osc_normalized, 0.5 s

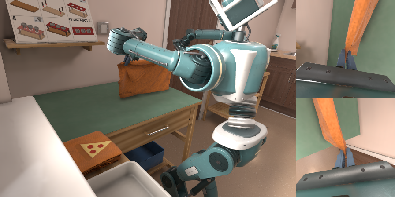R 583 -225 254, 57 1 -82, 82 1 57, 7. L 574 201 252, 57 2 -82, -82 -1 -57, 6. Base. Camera -373 836 516, 69 -61 -39, -64 -77 7

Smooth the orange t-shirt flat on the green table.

[-0.292, -0.007, -0.295, -0.010, 0.037, 0.000, 0.91, -0.286, -0.003, -0.297, 0.003, 0.032, -0.002, 0.90, 0.000, 0.000, 0.000]
